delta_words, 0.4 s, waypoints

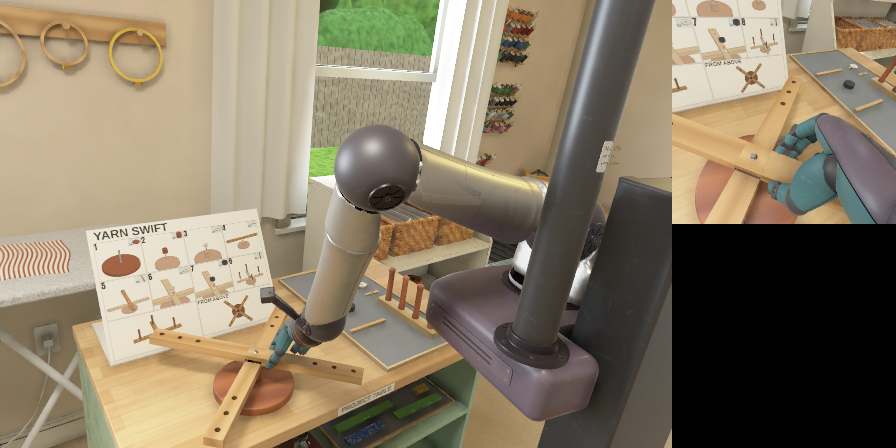R -72 611 835, -46 89 6, 15 1 99, 27, tips 14 25 124, 23 67 125, 5 68 125, -10 43 56, -22 42 51. Camera 1479, 3 35 94, 100 -9 0

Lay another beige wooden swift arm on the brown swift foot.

R down 5 away 1 ccw 3 tipright 1 close 15t505542480i497477492m501480490r500499500l500500500
